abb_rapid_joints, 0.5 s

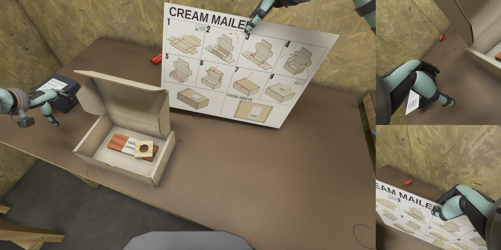R joints 81 55 -36 90 106 -100 108, 610 -144 1089, -6 58 -81, 94 -25 -25, 0, tips 11 33 104, 17 42 105, 3 44 104. L joints 21 84 -17 109 84 -50 31, 511 388 879, 9 -3 -100, -96 26 -10, 70, tips 13 2 105, 18 -80 106, 3 -80 106. Torso joints 201. Base. Head 0 45. Camera 166 2 1309, 57 0 -82, 0 -100 0
T_ROB_R: MoveAbsJ [81.0,55.4,-35.6,90.5,105.7,-100.4,107.9], vmax, fine, tool0;
T_ROB_R: g_MoveTo 0.0;
T_ROB_R: Set_thumb [11.3,32.7,103.5];
T_ROB_R: Set_index [16.6,42.2,105.0];
T_ROB_R: Set_middle [2.8,44.0,104.3];
T_ROB_L: MoveAbsJ [20.6,84.2,-17.1,109.4,83.5,-50.4,30.6], vmax, fine, tool0;
T_ROB_L: g_MoveTo 69.8;
T_ROB_L: Set_thumb [12.9,2.2,104.9];
T_ROB_L: Set_index [17.8,-80.2,105.7];
T_ROB_L: Set_middle [3.2,-80.3,105.6];
Set_torso [200.6];
Set_base [0.0,0.0,0.0];
Set_head [0.1,45.0];

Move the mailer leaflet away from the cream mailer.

T_ROB_R: MoveAbsJ [70.3,69.2,-26.6,96.7,114.4,-100.1,100.9], vmax, fine, tool0;
T_ROB_R: g_MoveTo 0.4;
T_ROB_R: Set_thumb [14.8,51.2,95.4];
T_ROB_R: Set_index [16.4,29.1,98.8];
T_ROB_R: Set_middle [3.8,37.7,101.0];
T_ROB_L: g_MoveTo 69.9;
T_ROB_L: Set_thumb [12.9,2.1,104.9];
T_ROB_L: Set_index [17.7,-80.4,105.7];
T_ROB_L: Set_middle [3.3,-80.5,105.6];
Set_base [-0.1,0.0,0.0];
